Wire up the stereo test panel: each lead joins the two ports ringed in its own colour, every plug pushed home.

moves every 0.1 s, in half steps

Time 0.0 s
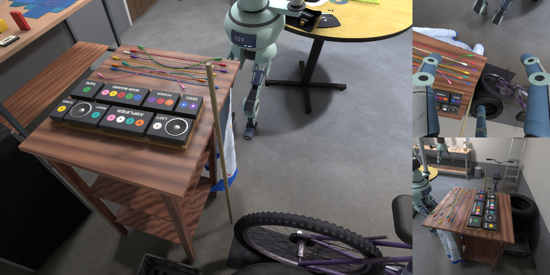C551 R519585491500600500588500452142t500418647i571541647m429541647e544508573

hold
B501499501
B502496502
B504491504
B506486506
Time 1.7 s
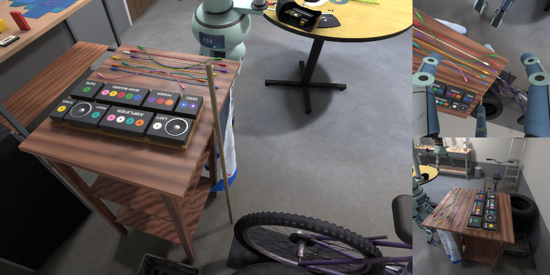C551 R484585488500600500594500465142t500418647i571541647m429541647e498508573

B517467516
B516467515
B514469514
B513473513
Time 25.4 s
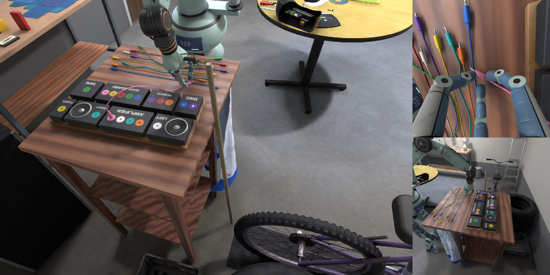C551 R471648440523596515419527447021t500482647i516509646m483509647e464542504

R500520502
R504514502
R506506502
R508504504
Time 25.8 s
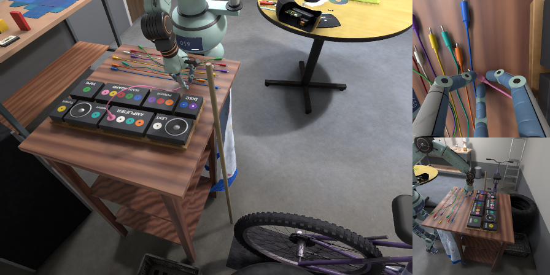C551 R472651440523596515420527447020t500482646i516509646m484509647e464543504

R508504506
R506504504
Rt500498501m500501500
hold
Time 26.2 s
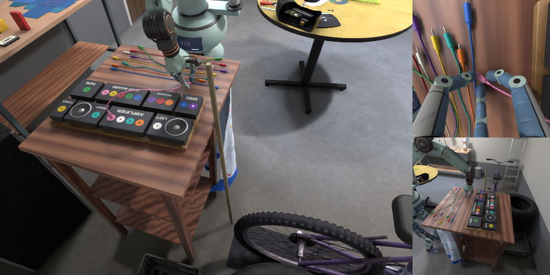C551 R472651441523596515420527447020t500482646i516509646m484509647e465543504

hold
hold
hold
Ri501500501m499501500
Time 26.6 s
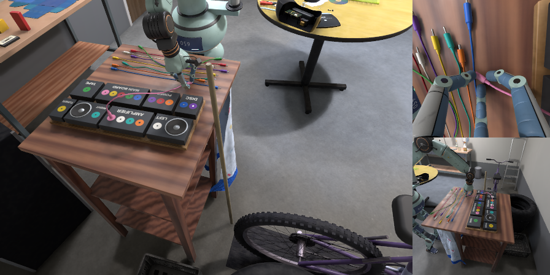C551 R473651441523596515420527447021t500481647i516509646m484509646e465543504

hold
hold
Ri501500501
hold
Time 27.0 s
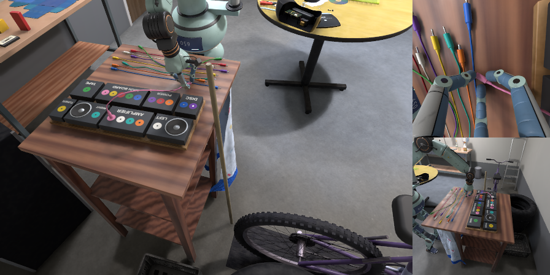C551 R473651441523596515420527447021t500481647i515509646m484509646e465543504

R502500502t500500499m500501501
R500486502i502500501
R498470498m500500501
R487466489t500501500i501500500m500499500
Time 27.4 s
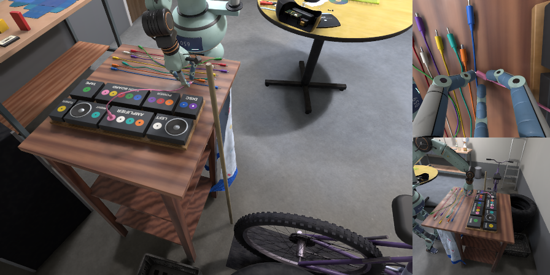C551 R472648441523596515420527447022t500481646i517509647m484510647e465541505

R475476484i499500499
R481488489
hold
hold
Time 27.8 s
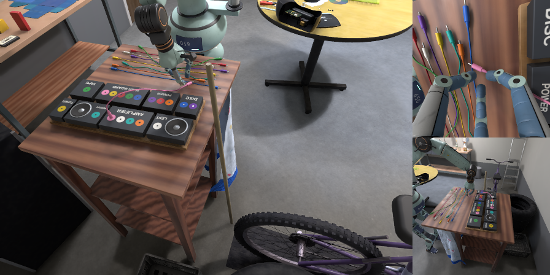C551 R469644439523596515420527447021t500482646i516509646m484509647e463542505

hold
R512510501500488498500
R520518503500476498500
R516520503500478500500
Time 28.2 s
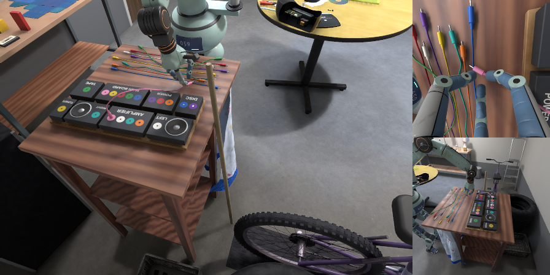C551 R471646439522596517425528440021t500482646i516509646m484509647e464543504

R508520502500486500500
R504522502500494500500
R502520502
R502514502
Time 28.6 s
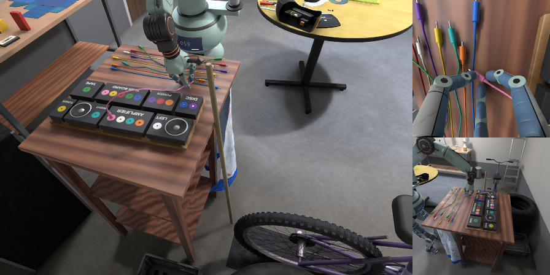C551 R472650440521596519429528435021t500482646i516509646m484509647e465545502

R504506504
R506504506
R508504506t500498501
hold
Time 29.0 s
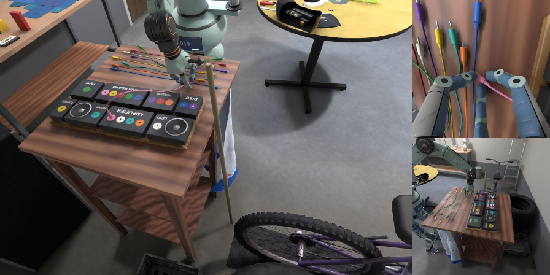C551 R473651441521596518429528435019t500483646i516509646m485509646e465544503

hold
hold
Rt500499501m499501501
Ri501501501
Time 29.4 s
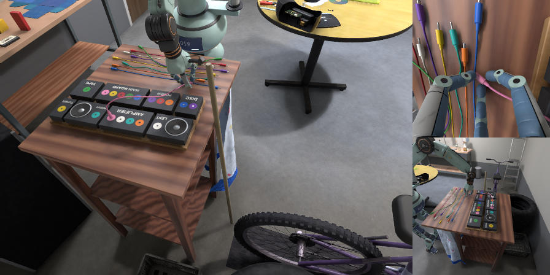C551 R473651441521596519429528435020t500481647i516509646m485509646e466544503

R502504502i497498500m503498500
R506504504t500499500
R508504506t500500499i496498500m504498500
R506504506i496498501m504498501
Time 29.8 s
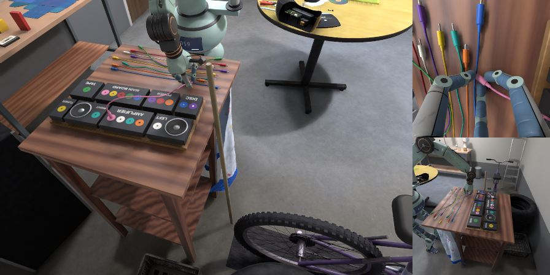C551 R474651441521596519429528435017t500481647i513507646m487507646e466544503

R504504504t500502500i499500500m501500500
R504504504t500505498i496498497m504498497
R504500504t500507498i494497496m506497496
R502490502t500505498
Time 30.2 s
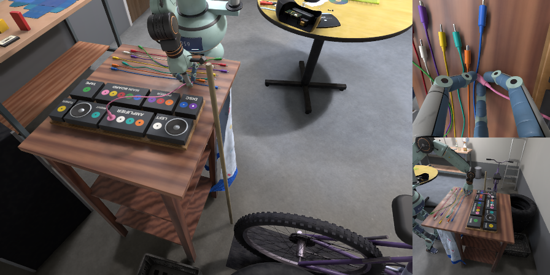C551 R475651442521596518429528435012t500484645i512506646m489506646e466543503

R500474500i493497497
R500460500t500501500i493498497m507498497
R500464500
R500482500i493499497
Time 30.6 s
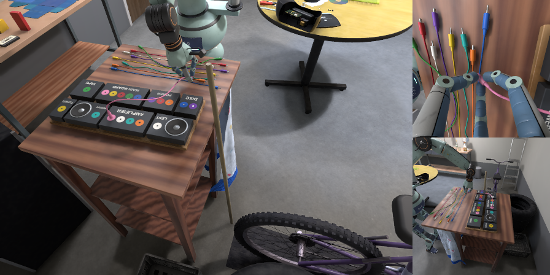C551 R475644442521596518429528435010t500486645i512505645m489506645e466540506

hold
Rt500501499m507499497
hold
R498488500496494502500t500505497i488497493m513496493
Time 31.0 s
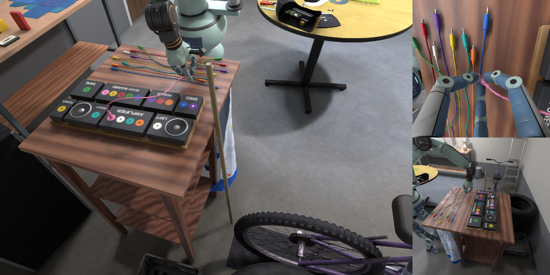C551 R475644442521596519429528435010t500486645i511506645m489506646e466540506

R494470500488486505500t500510495i481493489m519492488
R478456497480478507500t500511495i480492488m521492487
R454448493474472506500t500508497i479493488
R433448488474470506500t500506497i479493487m522493486
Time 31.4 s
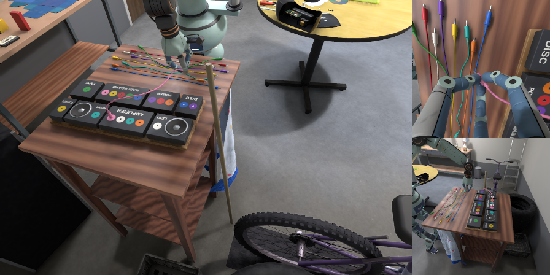C551 R471637441515598510437517424006t500491643i511505645m489505645e466533513

R419454481473470508500t500505497i479494487
R411464479473472508500m522494486
R407472478475472509500i478494487
R405478480478474507500m523494486
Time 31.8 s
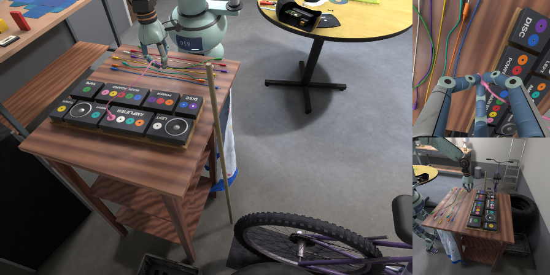C551 R450627436509599491458495409006t500491643i511505645m490505645e460528520

R403484478478476507500t500504498
R401490478478476507500i477495486
R401494478478476507500m523494486
R401500478476476507500m523495486
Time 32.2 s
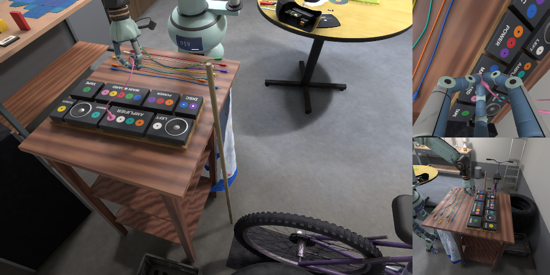C551 R431624432508597477474480406006t500491643i510505645m490505645e453529521

R401506478475474509500t500503499i478496487
R405512480473472508500
R411522483471470508500
R425528485471470508500
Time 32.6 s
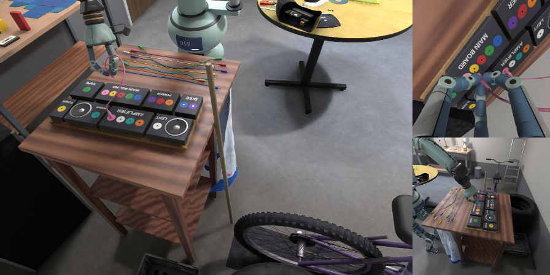C551 R408626426510591459498459409006t500491643i510505645m490505645e443533520

R446532491476472507500t500502499m523496487
R470530496480478507500i477496487m523496486
R484528501484484507500
R494520502488490503500t500501499i477497487
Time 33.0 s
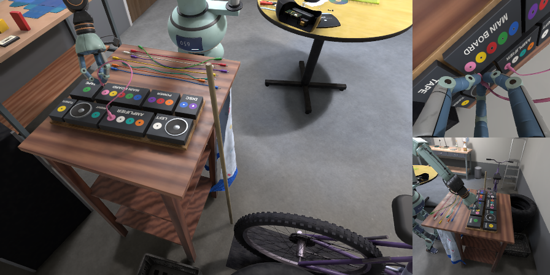C551 R399633425513584447515446417006t500491643i510506645m490506645e437537519

R498510500494494502500
R500502500m523496486
R502500500500500500500t500501500m523497486
hold
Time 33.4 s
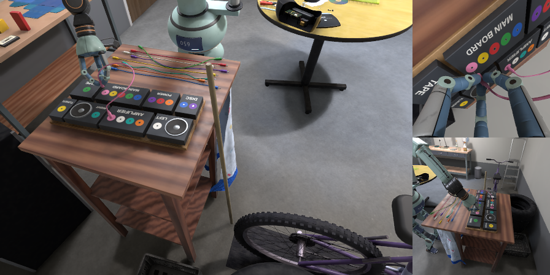C551 R399634425514582445518443419006t500491643i510506645m490506645e436538519

hold
hold
R498504502494498496500
R498510504489496491500
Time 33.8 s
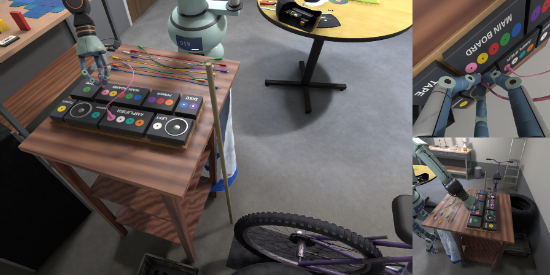C551 R399634425516581444517442420006t500491643i510506645m490506645e435538519

R498514504487496491500
R496514504487498491500
R496510502490498493500t499500500
R498510498
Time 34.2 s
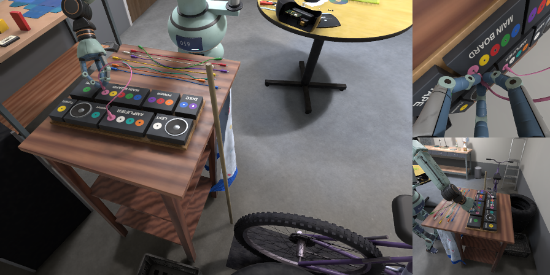C551 R398637426521575438515435426006t500491643i510506645m490506645e432540519

R500512498
R500510500
hold
R500504500
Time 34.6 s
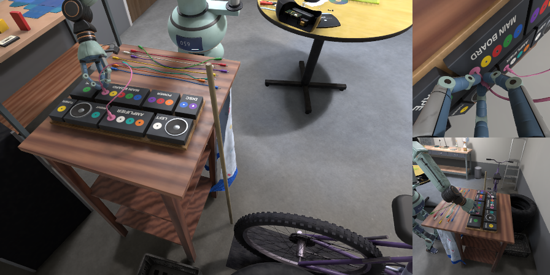C551 R398639425522575437515434427006t500491643i510506645m490507645e431541518

hold
hold
R500508500t500503499i471492479m531491478
R500512500t500512493i463486466m538485464
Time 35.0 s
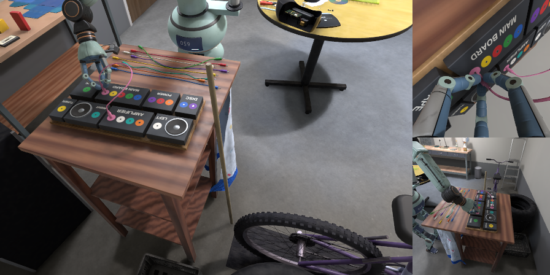C551 R398639425522574437515434427006t500491643i510506645m490507645e431541518

R500514500502502502500t500513492i462485464m539484462
R500512498t500512493i462485464m539484462
R502514498t500511494i464488469m537487468
R502518498t500510494
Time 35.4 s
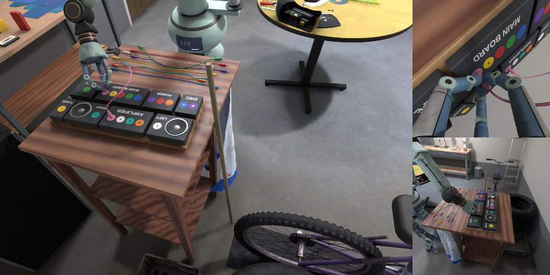C551 R398640426520575437515434426004t500493642i510506644m490506644e431541518

R502520498
R502522498t500509495i463488469
Rt500508496
Rt500507496i463488468
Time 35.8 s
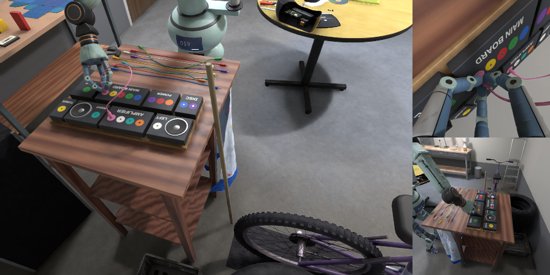C551 R398642426521575437515434427004t500494641i510506644m490507644e431542517

Rt500506497m537486467
Ri462488468
hold
Rt500504498i469487476m529486477
R500506498t500501499i488497494m512496494
R500500500t500499500i501500500m500501500
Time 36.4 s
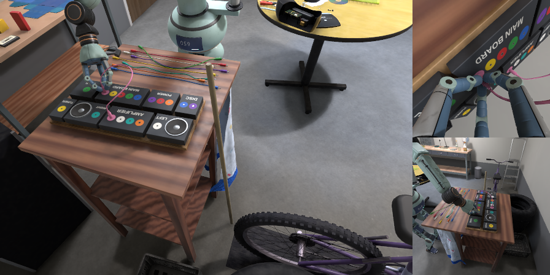C551 R398641426521575437515434426005t500493641i511506645m490507645e431542517

R500500500t500497500i502502500m498502500
R500496500t500497500i502502500m498502500
R500474504
R497446510
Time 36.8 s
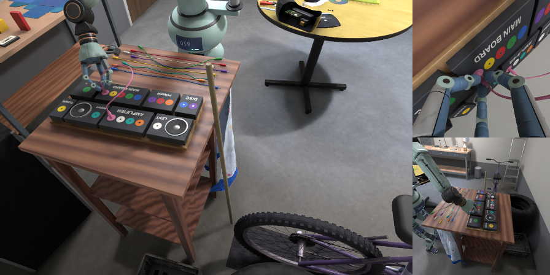C551 R398639426521575437515434426011t500490641i514508645m487509645e432540518

R497424520500498500500t500498501i501501500m499500500
R494412526504496502500t500494503i502501501m497500501
R496410536511486511500t500492504i503501501m496501501
R495418546519480517500t500493503i503501501
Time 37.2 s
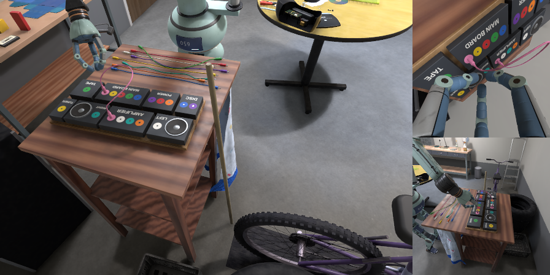C551 R397621432521578441522438425018t500485644i515509646m485510646e436531526

R496450540515486511500t500495502m497501501
R498478526506494504500
R499496512
hold
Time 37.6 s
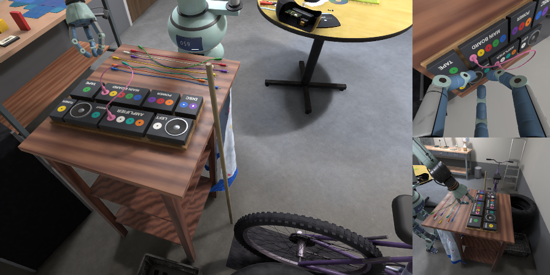C551 R397614439520583448529444423024t500480646i517510646m483510646e439527530

hold
R500500502508490506500
R502502508517480515500t500504499i494497498m506496498
R503510522525474524500t500499500i501500500m500499500
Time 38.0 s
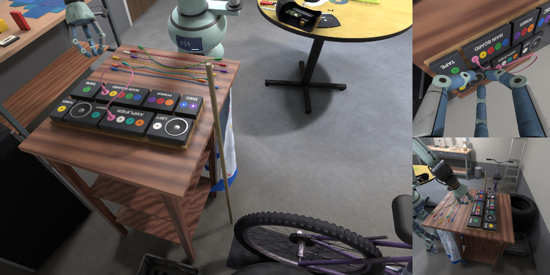C551 R397614440519587454538450422022t500481646i516509646m483510646e439528529

R502522538528470528500t500506498i492496497m508495496
R503534554530466528500t500499501i502501501m499501501
R502546564530466528500t500504499i495497498m506497498
R504556568530466530500t500498501i504502502m497502502
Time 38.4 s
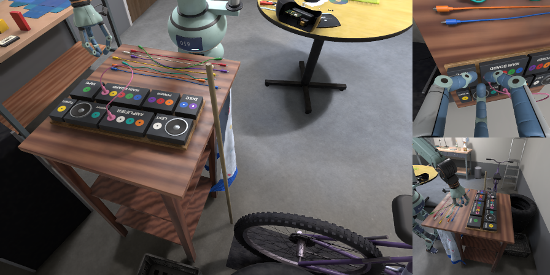C551 R397620449510596475561474425016t500483646i513508645m487508645e442527528

R504560568530466530500i503502502
R504562560530468528500m496502502
R503562552528470526500
R504558540527472524500
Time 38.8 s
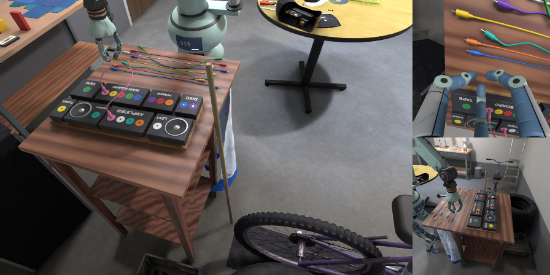C551 R397635465490599499582508444020t500482646i516509647m485509647e445527527

R504548528523476521500
R503538514517482517500
R502528506513486513500
R500514502508492506500
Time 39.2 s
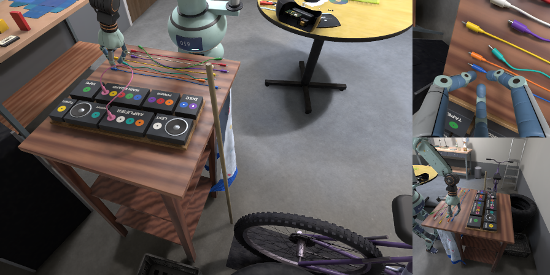C551 R397644470476597511587526459020t500482646i516509647m485509647e447529522

R500504500
hold
hold
R490510503
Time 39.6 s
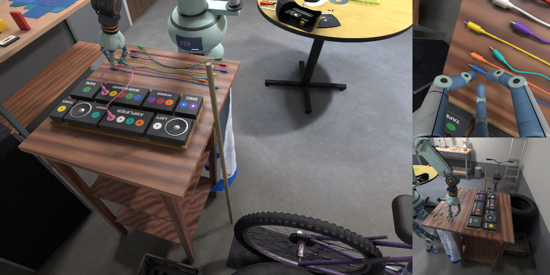C551 R397645470475596511588527460020t500482646i516509647m484509647e447530522

R482518505
R486522505500502502500
R494520502
R500520500
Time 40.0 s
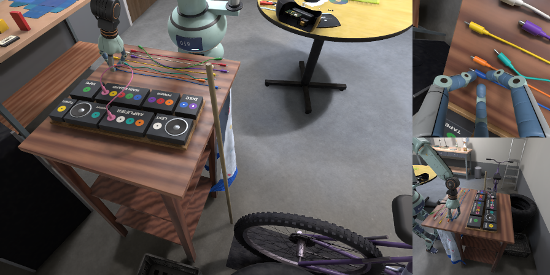C551 R395649471475596512587528459020t500482646i516509647m484509647e445532520

R500520500
R496514502
R494504502
R492506504t500499501
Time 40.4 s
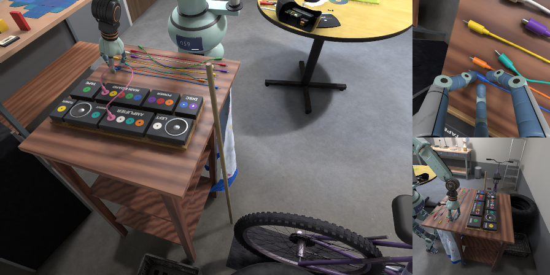C551 R394651471475596512587528459020t500482646i515509646m485509646e444533519

R490506503m499501500
hold
hold
Rt500499501i502500501m498501501
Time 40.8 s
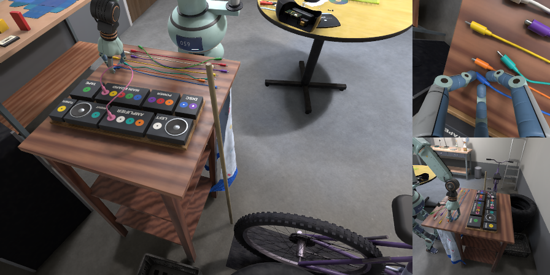C551 R393651471475596511587528459020t500482647i515509646m485509646e444533519

Rt500499501
Ri497498501m502498501
R494504502500498498500m503498501
R492504504i496498500m504498500
R490504503i501500500m505497500
